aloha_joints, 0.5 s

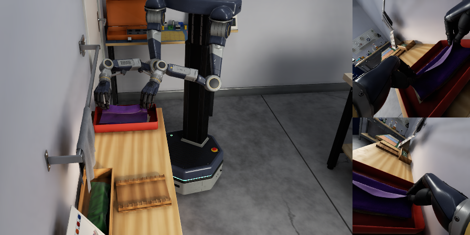R joints -21 38 50 76 21 -69 -53, 640 -173 87, 27 26 -93, 87 34 35, 0, tips 13 41 125, 21 49 125, 3 51 126, -13 47 122, -28 49 109. L joints 7 30 -64 91 -25 -78 75, 538 -12 87, 37 -6 -93, -91 -22 -35, 0, tips 16 -42 124, 23 -52 126, 4 -50 126, -13 -47 122, -28 -49 110. Torso joints 593. Base. Camera 1876 910 1057, -74 -40 -54, -48 88 1
[0.125, 0.528, -1.124, 1.590, -0.440, -1.362, 1.304, 0.00, 0.016, -0.042, 0.124, 0.023, -0.052, 0.126, 0.004, -0.050, 0.126, -0.013, -0.047, 0.122, -0.028, -0.049, 0.110, -0.373, 0.656, 0.880, 1.318, 0.368, -1.201, -0.928, 0.00, 0.013, 0.041, 0.125, 0.021, 0.049, 0.125, 0.003, 0.051, 0.126, -0.013, 0.047, 0.122, -0.028, 0.049, 0.109, 0.593, 0.000, 0.000, 0.000]

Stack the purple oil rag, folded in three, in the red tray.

[0.143, 0.625, -1.024, 1.459, -0.134, -1.325, 1.189, 0.00, 0.017, -0.057, 0.119, 0.021, -0.041, 0.122, 0.005, -0.045, 0.123, -0.013, -0.047, 0.122, -0.028, -0.049, 0.110, -0.310, 0.803, 0.789, 1.068, 0.112, -1.188, -0.797, 0.00, 0.016, 0.058, 0.119, 0.021, 0.039, 0.122, 0.004, 0.045, 0.124, -0.013, 0.047, 0.122, -0.028, 0.050, 0.109, 0.593, 0.000, 0.000, 0.000]
